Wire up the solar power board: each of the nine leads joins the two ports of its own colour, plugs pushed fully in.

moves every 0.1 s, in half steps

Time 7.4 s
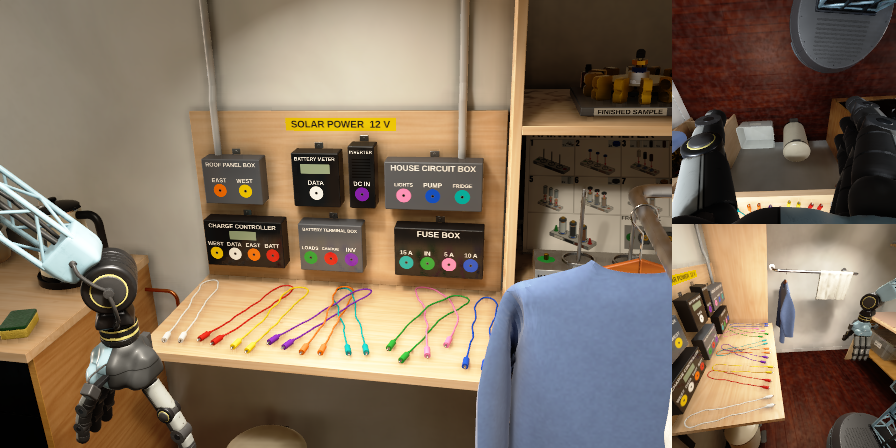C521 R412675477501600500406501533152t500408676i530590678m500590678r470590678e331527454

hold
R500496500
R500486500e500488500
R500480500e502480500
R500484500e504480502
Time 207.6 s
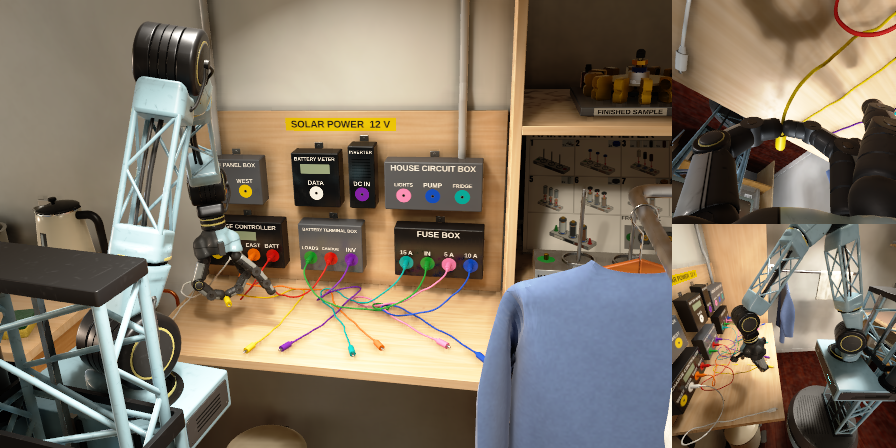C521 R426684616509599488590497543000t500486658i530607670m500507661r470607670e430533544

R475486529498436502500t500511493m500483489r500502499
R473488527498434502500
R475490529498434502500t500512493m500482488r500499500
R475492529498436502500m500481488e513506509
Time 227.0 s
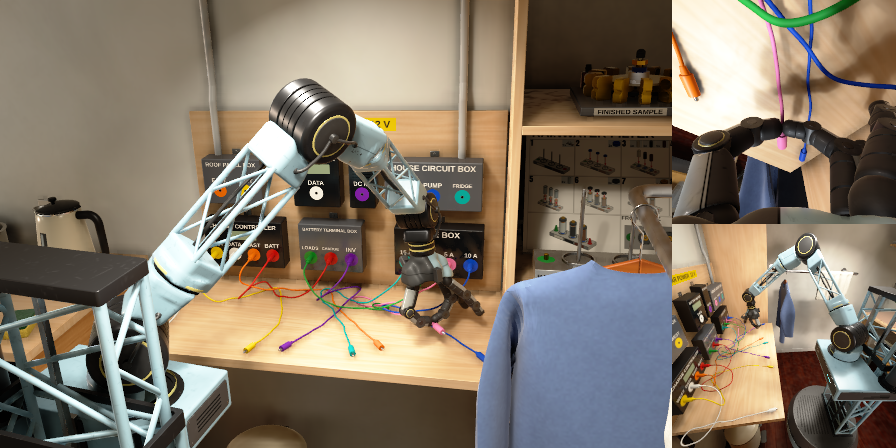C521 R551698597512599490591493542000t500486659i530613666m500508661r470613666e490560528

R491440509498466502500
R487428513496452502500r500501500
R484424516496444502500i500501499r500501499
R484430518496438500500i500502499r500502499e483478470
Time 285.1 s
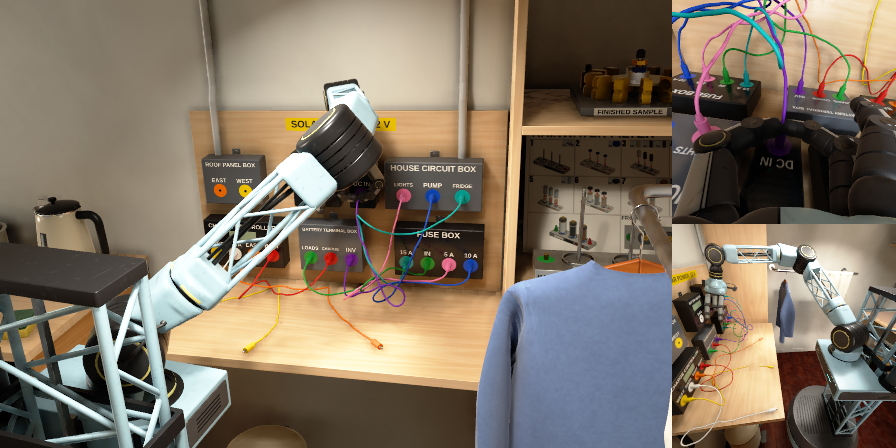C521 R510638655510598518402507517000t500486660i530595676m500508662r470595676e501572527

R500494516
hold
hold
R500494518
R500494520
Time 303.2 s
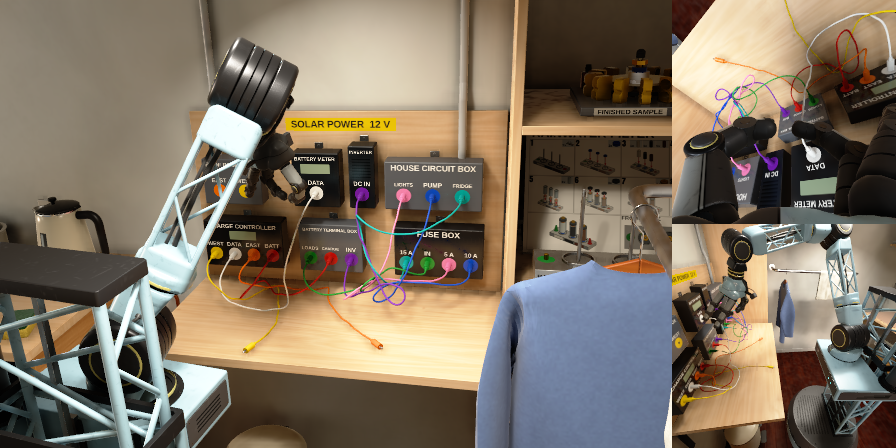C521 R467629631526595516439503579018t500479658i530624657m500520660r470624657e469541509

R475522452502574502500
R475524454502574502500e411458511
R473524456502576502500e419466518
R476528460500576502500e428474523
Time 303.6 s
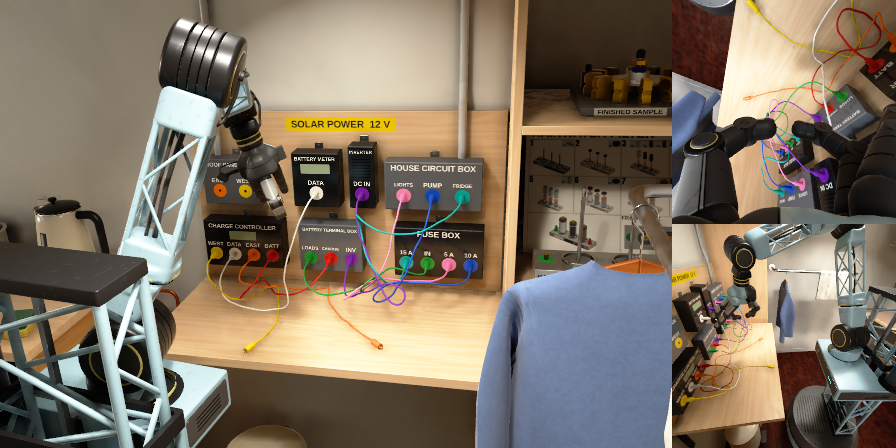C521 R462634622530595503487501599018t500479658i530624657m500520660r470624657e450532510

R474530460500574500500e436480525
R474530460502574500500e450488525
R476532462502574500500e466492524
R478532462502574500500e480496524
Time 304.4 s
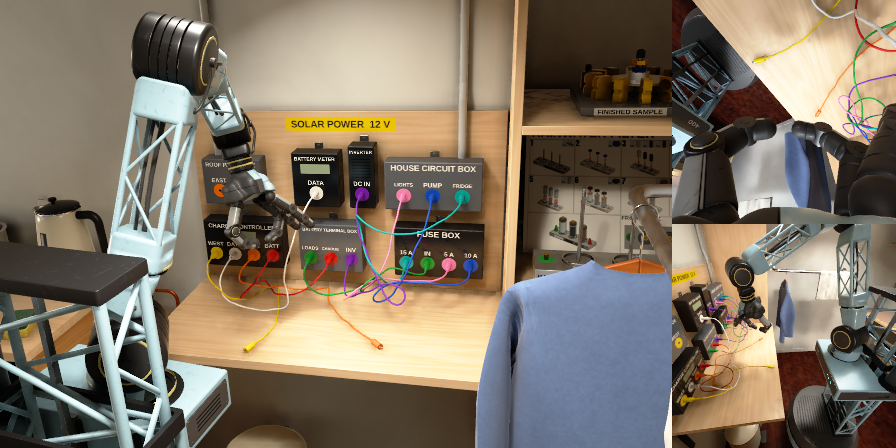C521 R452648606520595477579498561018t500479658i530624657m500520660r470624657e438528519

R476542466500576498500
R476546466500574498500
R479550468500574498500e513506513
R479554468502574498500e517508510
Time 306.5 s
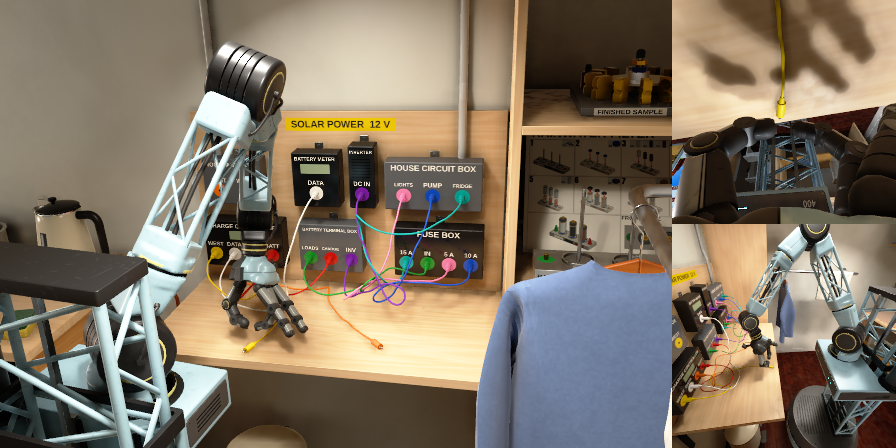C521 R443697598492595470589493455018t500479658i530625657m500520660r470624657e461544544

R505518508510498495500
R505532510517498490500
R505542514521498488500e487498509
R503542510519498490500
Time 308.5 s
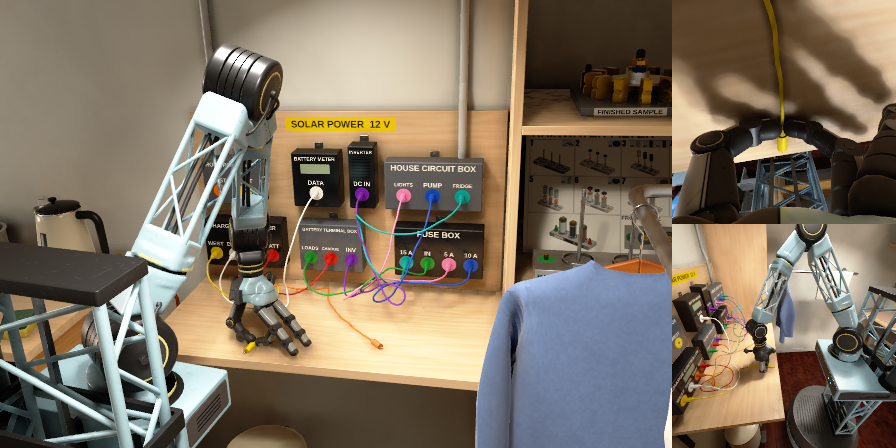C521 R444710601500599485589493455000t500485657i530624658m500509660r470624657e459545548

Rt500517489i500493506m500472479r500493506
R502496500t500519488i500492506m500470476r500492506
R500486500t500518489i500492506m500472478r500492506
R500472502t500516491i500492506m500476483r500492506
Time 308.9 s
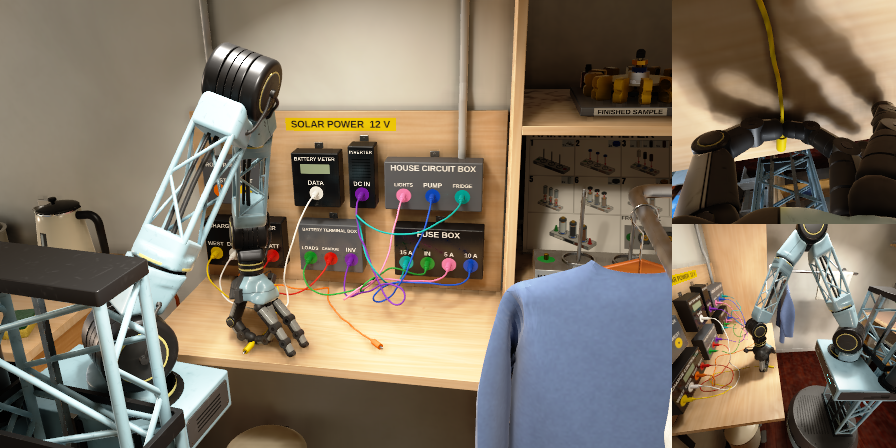C521 R444708601500599484589493455000t500487657i530615665m500506659r470615665e459545548

R502460502t500513493i500492505m500479487r500492505
R504456504t500510495i500492505m500484490r500492505e489480467
R502460504t500508496i500492505m500487493r500492505e491484471
R502472504t500507497i500492505m500490495r500492505
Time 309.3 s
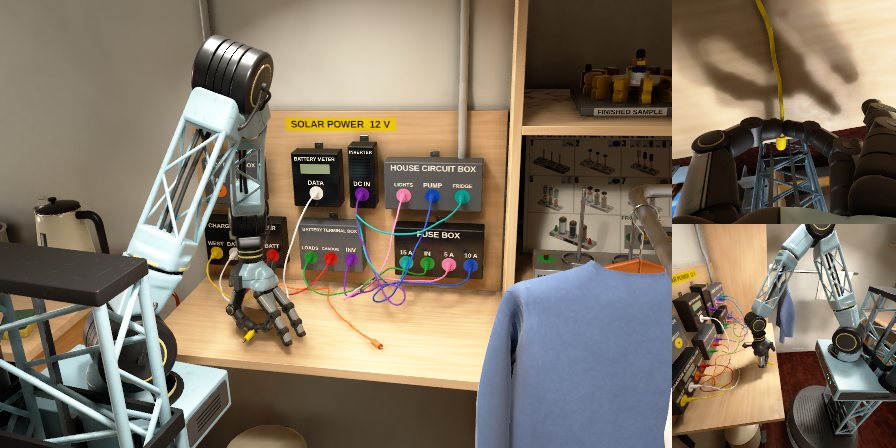C521 R445700601500599485589493455000t500486658i530606671m500506660r470605671e456541542

R500486502t500505498i500495503m500494497r500495503
Ri500502499r500502499
Ri500507496m500493496r500507496
Rm500492495
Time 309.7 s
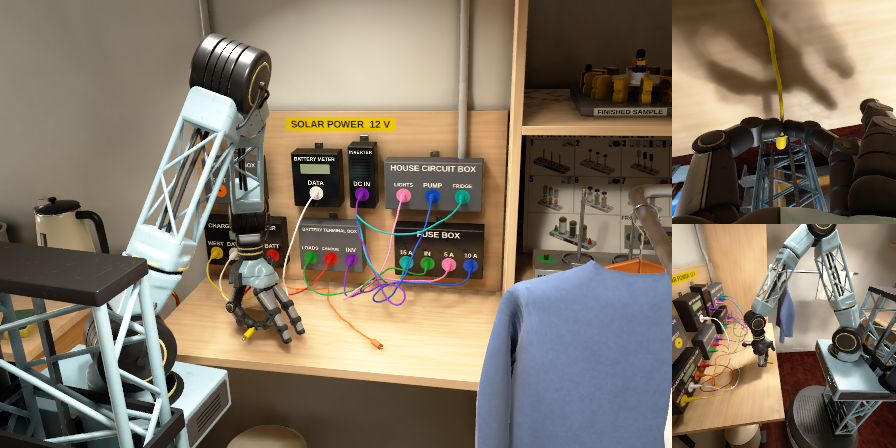C521 R445699601500599484589493455000t500486659i530607670m500507661r470607670e455540541

Rt500506496m500491495
Rt500507496i500501499m500490494r500501499
Ri500499500r500499500
Rt500508495i500498501m500489493r500498501
Ri500497502m500488493r500497502
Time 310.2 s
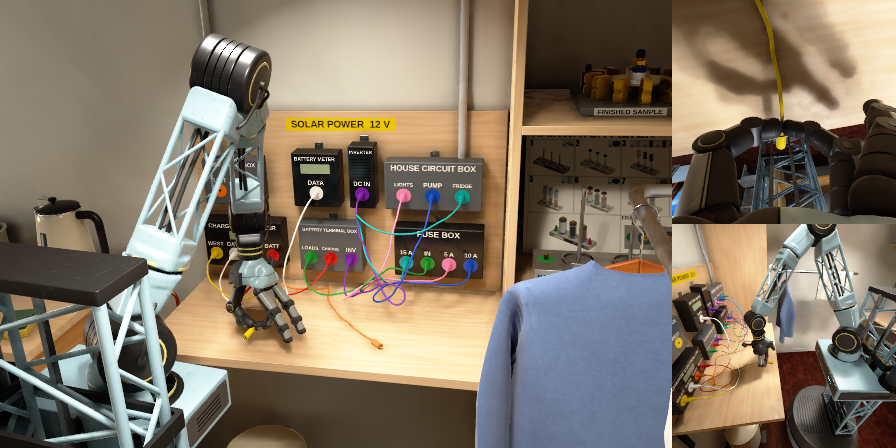C521 R445699601500599484589493455000t500486659i530608669m500507661r470608669e455540541

R494494497500496500500t500509495i500497502m500488492r500497502
R485484495500492500500i500496502m500487492r500496502
R467464491500486502500t500509494i500496502m500486491r500496502
R448446487500478502500t500510494i500496502m500485491r500496502
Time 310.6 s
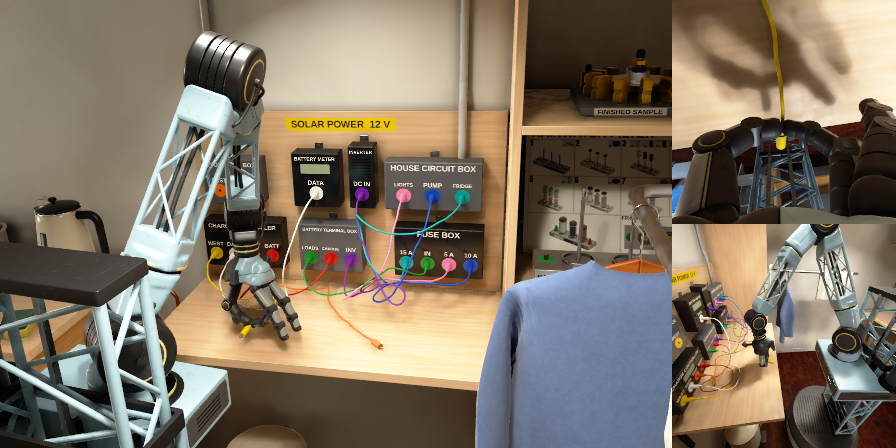C521 R442696601500599484591493460000t500486659i530603672m500507661r470603672e452538538

R432430487500462504500i500496502m500485490r500496502e447464453
R425422492498448504500t500511493m500484489e445466449
R429424497496440504500i500499501m500483489r500499501e449472455
R438430502496436504500t500512493i500501499r500502499e454478462
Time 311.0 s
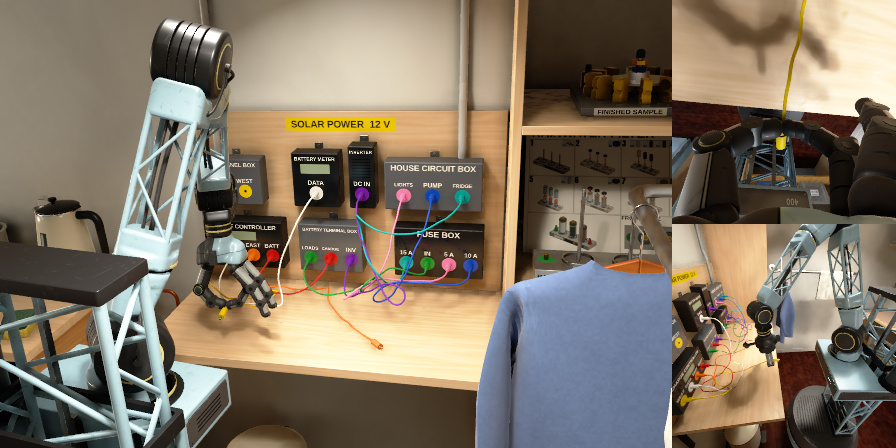C521 R428681599504599485599495491000t500486659i530600674m500507661r470600674e440531529

R447436509496434504500t500512492i500503498m500482488r500503499e467484469
R457442514496434504500i500504498m500481487r500504498e477490476
R466446520496434504500t500513492i500504498e488494483
R470450521496434504500t500513491m500480486r500502499e499496488
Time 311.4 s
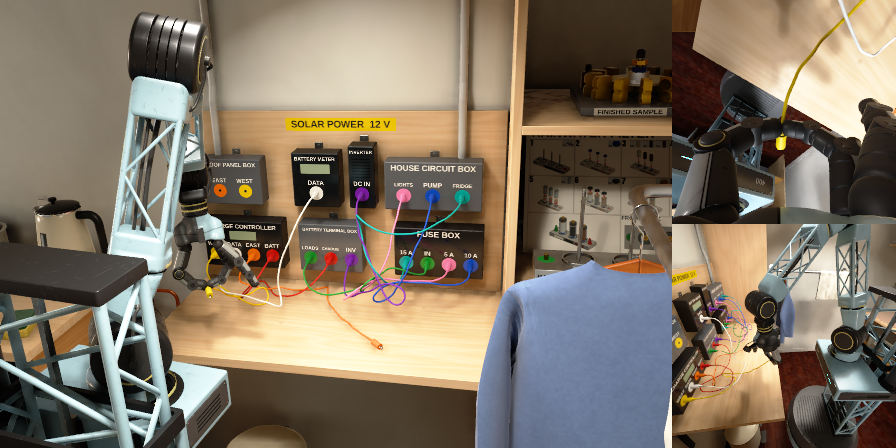C521 R419669601509599486593497537000t500486659i530604671m500507661r470604672e434528523

R476454525496434502500t500514491m500479486e507500493
R481458526498436502500m500478485e516502496
R483460530498436502500e524506500
R489460531498436502500t500515490m500477484r500499500e533508505
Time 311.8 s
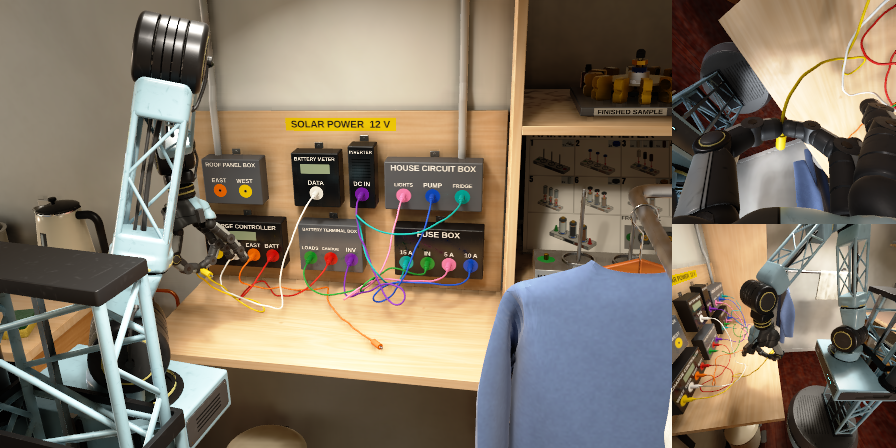C521 R414660607514599490567499574000t500487659i530605671m500507661r470605671e436528522

R491462533496434500500i500499501m500477483e539514508
R494460535498434500500t500516490m500476483r500499501e545516509
R497462534498434500500t500516489i500498501m500475482r500499501e550520513
R502462538498436500500t500517489i500498501r500498501e554520515
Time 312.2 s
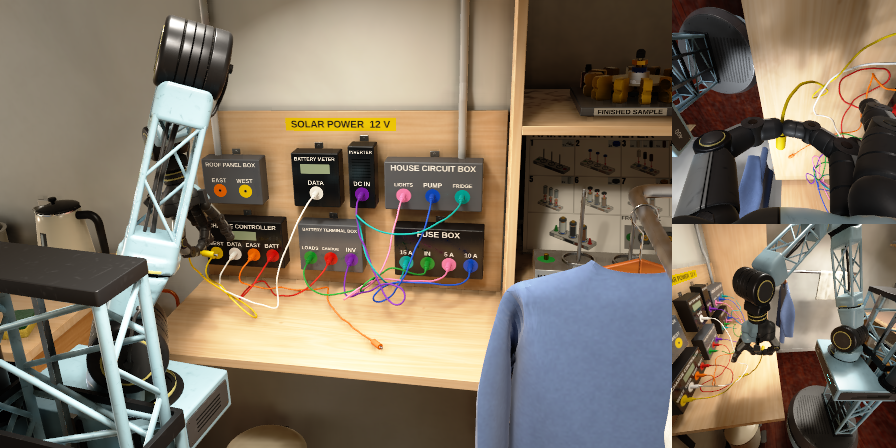C521 R413652614517598495526500596000t500487659i530604672m500507661r470604672e445531523

R504464540498436498500t500517488i500498501m500474480e554524519
R504462542498434498500i500498501m500473480r500498501e556528520
R506462542498434498500t500518487m500473479r500498501e558530520
R511464545498434498500i500498501m500472479e559532522
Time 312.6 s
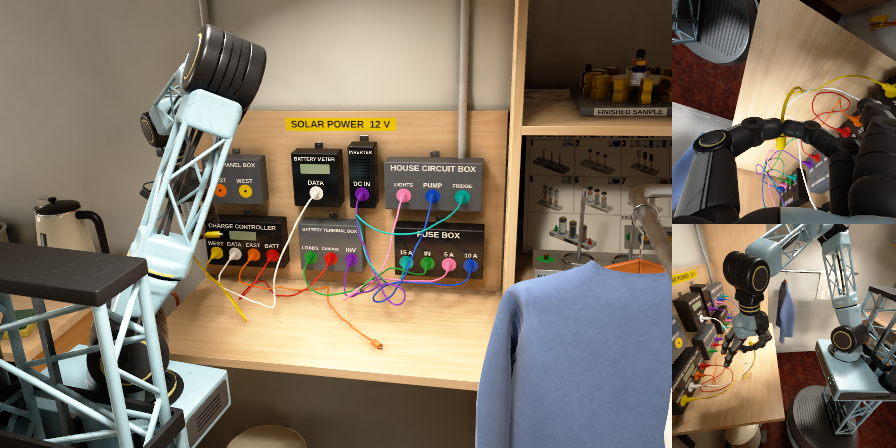C521 R414644622518598502481502598000t500487659i530602673m500507661r470602673e457537527

R513466549500436498500t500519487i500498501m500471478r500498501e559536524
R515466549500436498500i500497501r500498501
R519468550500436498500t500519486m500470477r500498501
R522468554500434496500t500520486i500498501m500470476r500498501
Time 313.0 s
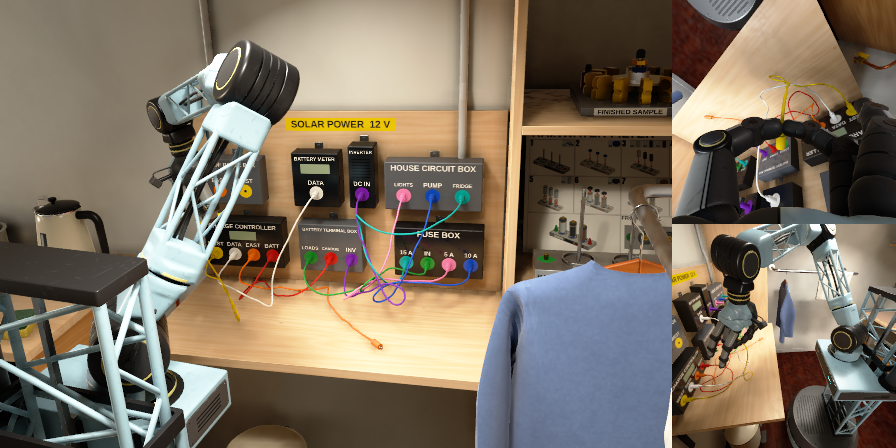C521 R417637632517598509440503580000t500487659i530599674m500507661r470600674e469544532

R524470558500434496500t500520485i500499501m500469475r500498501e558548534
R526472562500434496500t500521485i500498501r500497501e558554538
R533480569500434496500m500468474e555558545
R536490581502436496500t500519486i500498501m500470477e547562549
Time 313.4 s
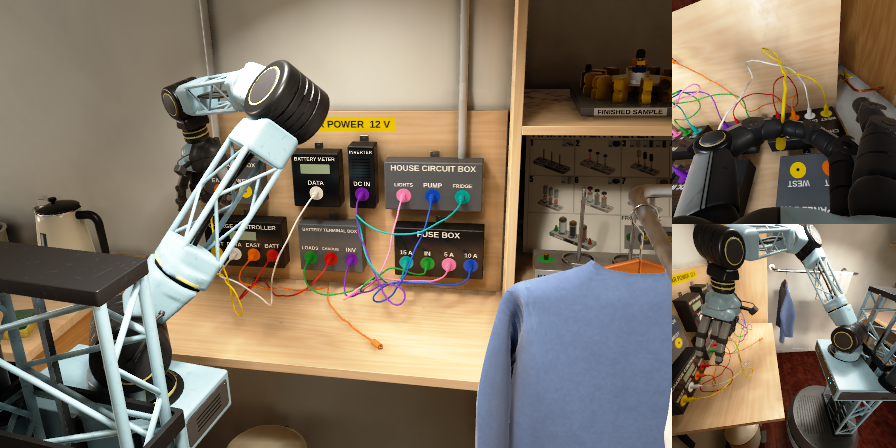C521 R423632645513598516410505544000t500487659i530597675m500507661r470596675e480555540

R535510585502448496500t500517488i500501500m500473480r500501500e538560556
R530536581502464498500t500515490i500503499m500476483r500503499
R518544562502482498500t500513491i500505498m500479486r500505498
R510536539t500511493i500506497m500483489r500506497
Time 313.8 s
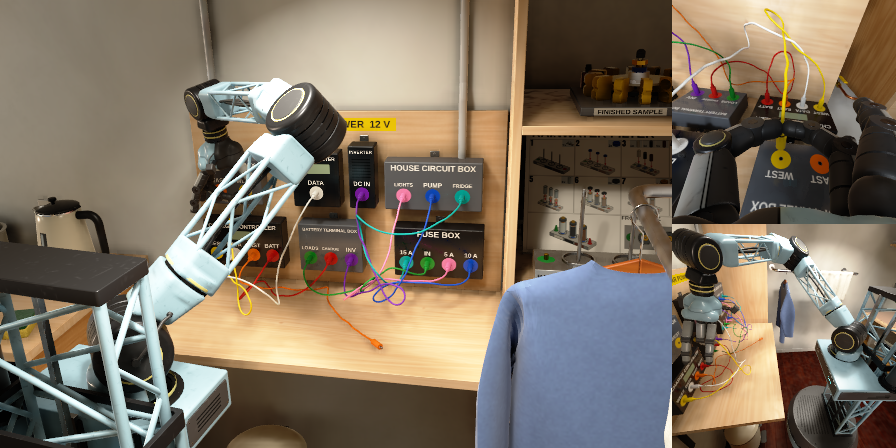C521 R429637661510598519402506518000t500487659i530599675m500507661r470599674e486566551

R504520518t500509495i500508496m500486492r500508496
R501510508502500500500t500506496i500508495m500490494r500509495
Rt500507495i500507495m500489493r500507495
R500500502t500508495i500503498m500488493r500503498
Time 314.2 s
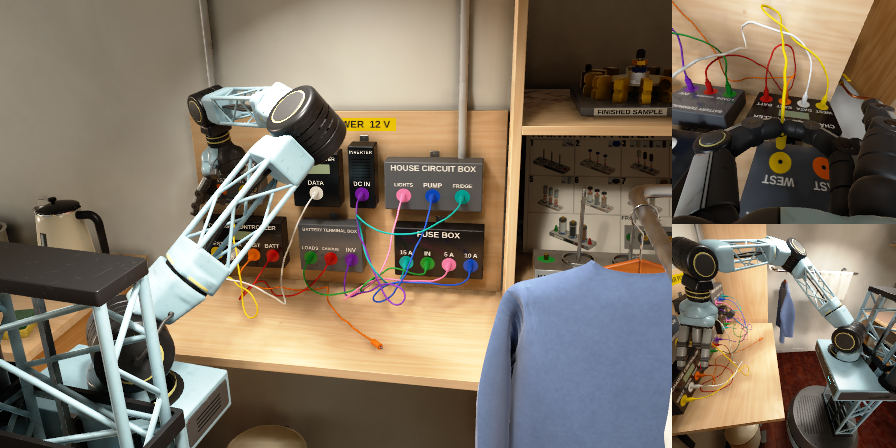C521 R429640663510598520402507517000t500486659i530607670m500507661r470608670e486567553

Ri500499500m500488492r500499500
Rt500509494i500497502m500487492r500497502
Ri500495503m500486491r500495503
Rt500510494i500495503m500485491r500495503
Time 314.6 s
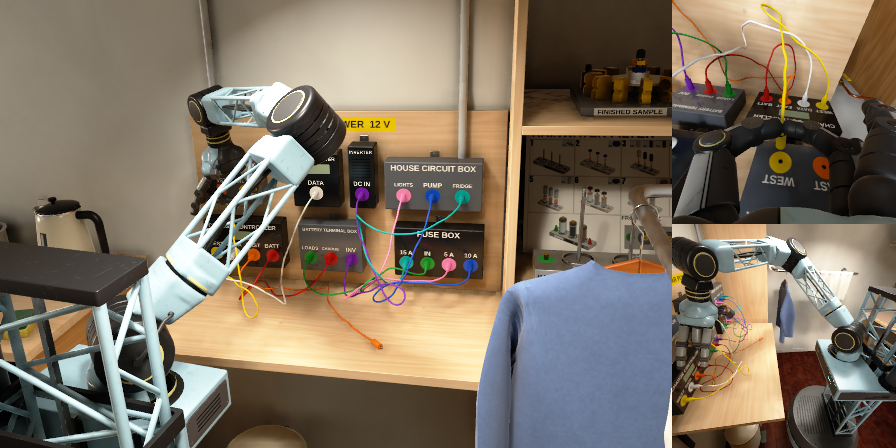C521 R429640663510597520402507517000t500486659i530606670m500507661r470606670e486567553

Ri500495503m500485490r500495503
Rt500511493i500495503m500484490r500495503
Ri500496502m500483489r500495502
R500500502i500496502r500495502
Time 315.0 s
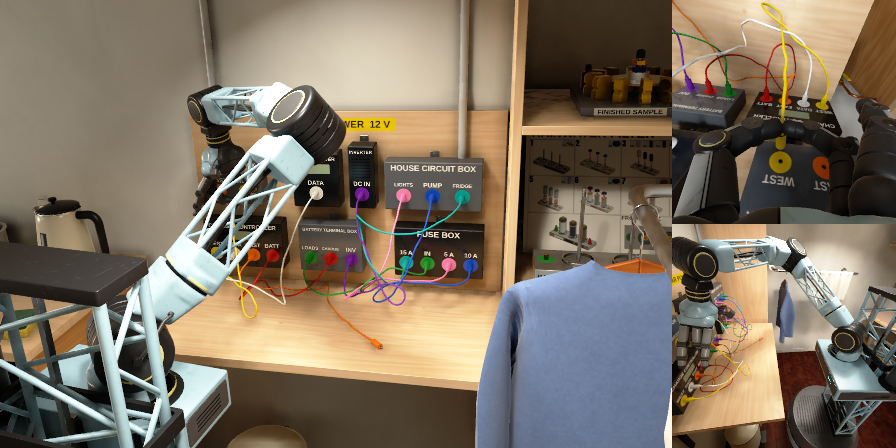C521 R429640663510597520402507517000t500487659i530600674m500507661r470600674e486567553

R499496512502502500500t500512492i500496502m500482488r500496502
R498492522i500496502r500497502
R499492526e494506521
R502496524r500498501e496510521
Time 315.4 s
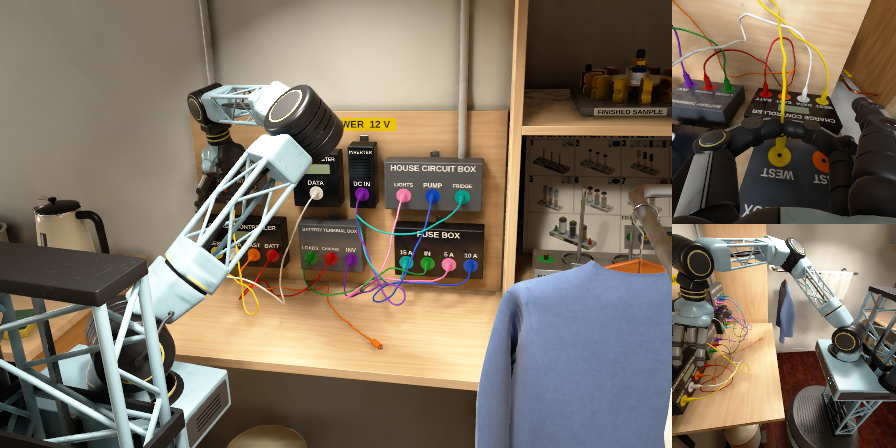C521 R429639667511597521402507518000t500487659i530596676m500507661r470596676e485568555

R506498519i500498501e497508514
R504498518e495504513
R502498516e497504510
R503500514e497504508
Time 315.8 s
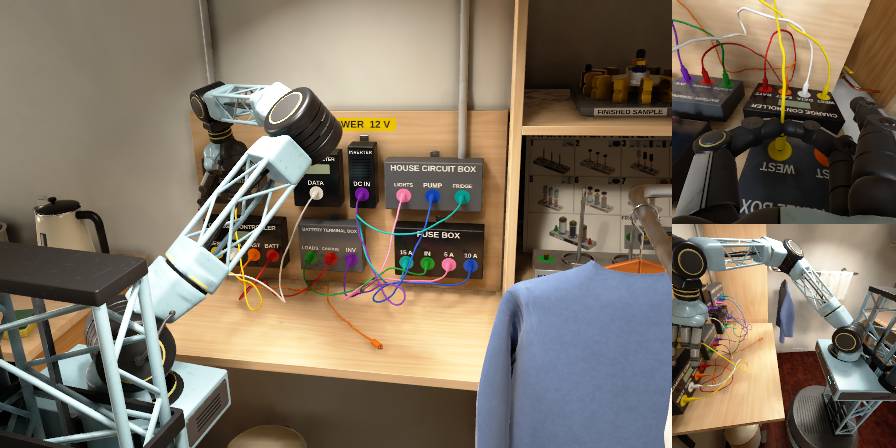C521 R430638671511597520402507518000t500487659i530595676m500507661r470595676e484569558

R503500508e498502504
Rt500514491m500479486e500500502
R500500504t500516489m500476483
Rt500517488m500475481
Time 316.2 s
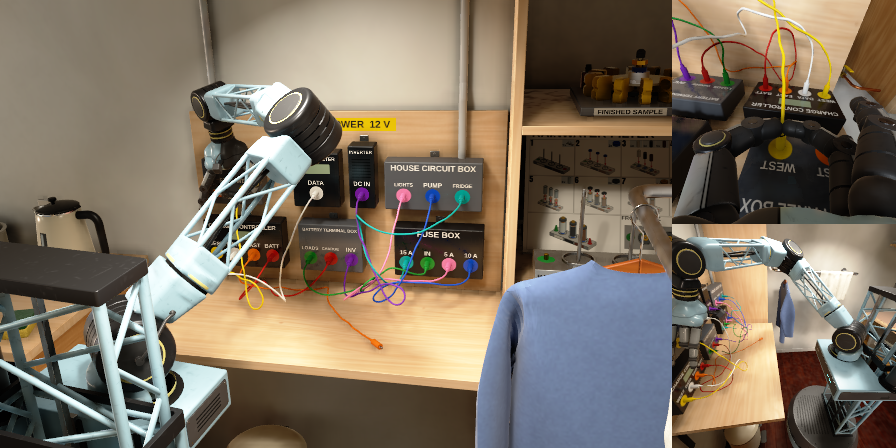C521 R430638671511597521402507518000t500487659i530595677m500507661r470595676e484569559

Ri500501499m500474481r500501499
Ri500503498m500474480r500503499
Rt500518488i500504498m500473480r500504498
Rt500518487i500504498m500472479
Rt500519487
R501500508m500471478
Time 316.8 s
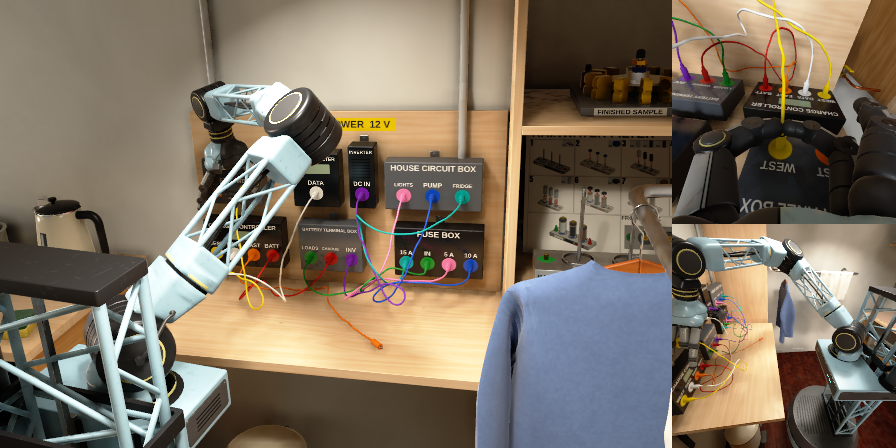C521 R430638671511597521402507518000t500487659i530599674m500507661r470599674e484569559

R501500514500496500500t500519486m500471477
R502500518t500520486i500499500m500470477
R504500520i500499501m500470476r500499501
R502500518t500521485i500498501m500469475
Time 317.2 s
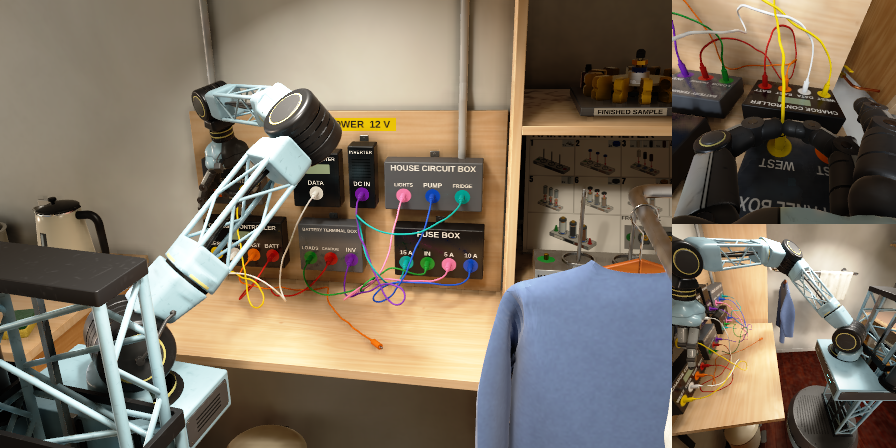C521 R430638673510597521402507517000t500487659i530598674m500507661r470599674e484570560

R504500520m500468474r500498501
Rt500521484i500498501r500498501
R504500520t500522484i500498501m500467473r500498501
hold
hold
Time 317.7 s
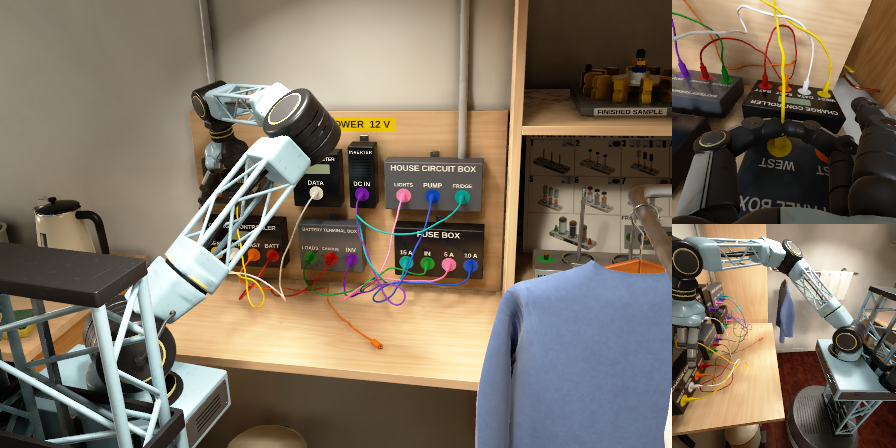C521 R430638673511597520402507517000t500487659i530596676m500507661r470596676e483570560

R503500512t500521484m500468474r500499500
R501500506t500514489i500508496m500478483r500508496
R500500502t500501496i500520489m500498494r500517490
R500498498t500492499i500520488m500511499r500521487e504504498
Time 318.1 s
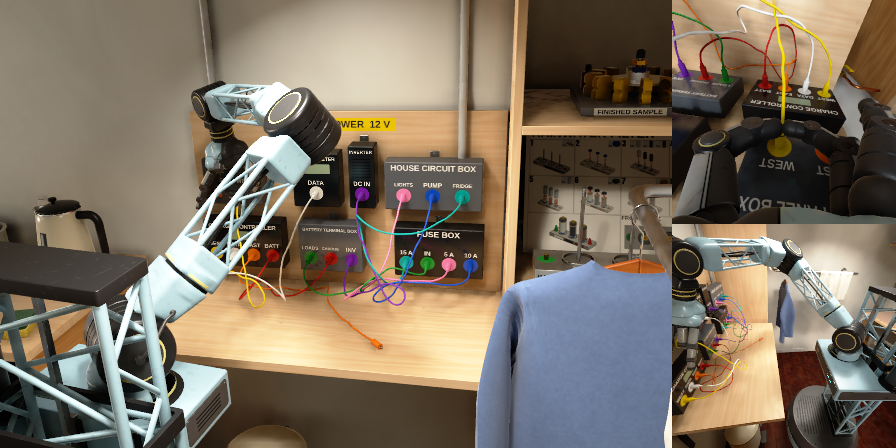C521 R430638673511597521402507517000t500486658i530609670m500508660r470606670e484569560

R499490492t500491499i500516489m500514499r500518488e503502494
R496480484t500490501i500508494m500514501r500514489e501494488
R491470471t500495500i500508494m500506501r500509492e500482476
R490464457500502500500t500499500e498474464
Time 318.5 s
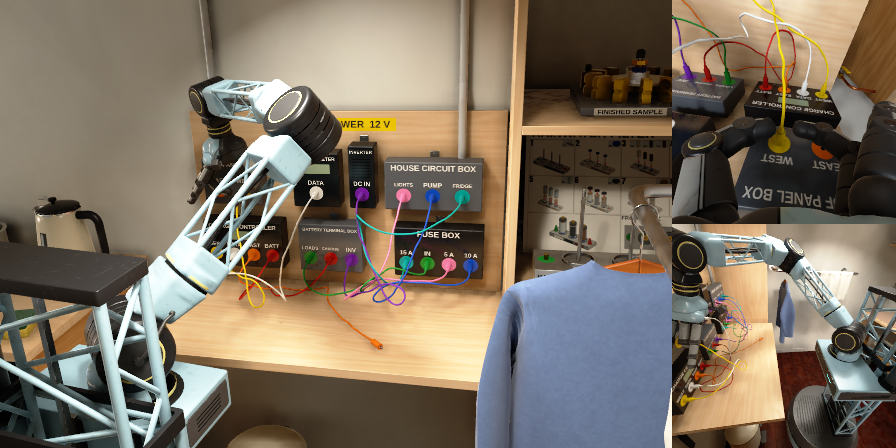C521 R429634669510597521402507517020t500478658i530619662m500521660r470623658e484568557

R495458432500514500500e498462442
R503460409498528502500i500505495m500499500e498452422
R519476395498548504500r500501500e492444406
R531496394499564506500i500503497e486444401
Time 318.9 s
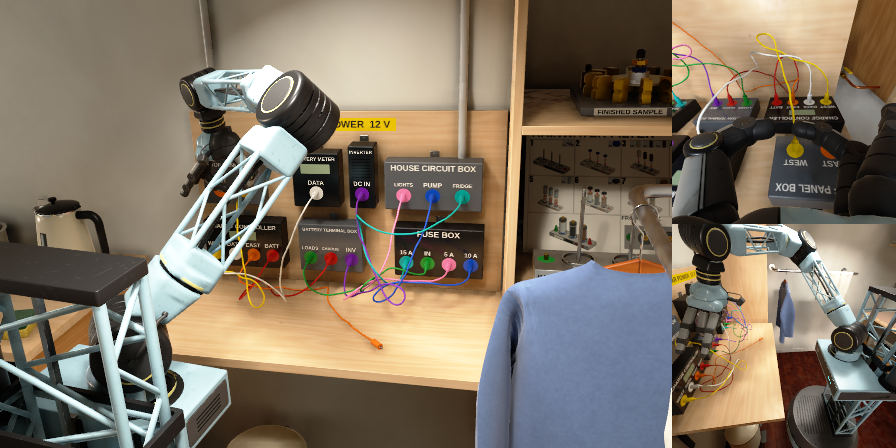C521 R431628651513597519408505539018t500478658i530624658m500520660r470626656e483559542

R542512401498574504500e480448406
R545520409498574504500
R550526415498574504500
R552528416498574504500e470462423
